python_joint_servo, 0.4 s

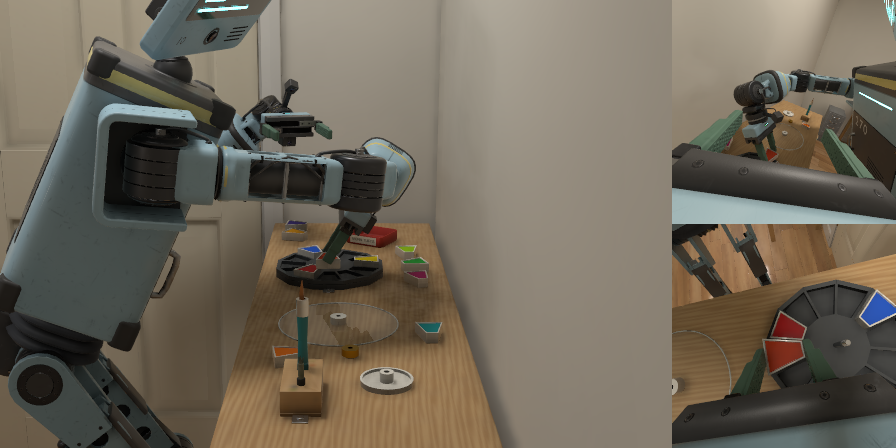R joints 108 -1 -94 69 -65 88 -99, 416 85 69, -51 12 -85, 23 97 0, 51. L joints 32 52 14 121 -47 70 -48, 395 251 288, 14 -99 -7, -99 -14 3, 110. Torso joints 417. Base. Camera -11 -1709 621, 23 94 -26, 97 -24 0
right.servo_j([1.883, -0.014, -1.639, 1.201, -1.127, 1.534, -1.723])
right.gripper.move(0.051)
left.servo_j([0.564, 0.914, 0.244, 2.113, -0.814, 1.215, -0.845])
left.gripper.move(0.110)
torso.move(0.417)
base.move(0.000, 0.000, 0.000)

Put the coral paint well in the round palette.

right.servo_j([1.868, -0.017, -1.646, 1.189, -1.137, 1.521, -1.726])
right.gripper.move(0.038)
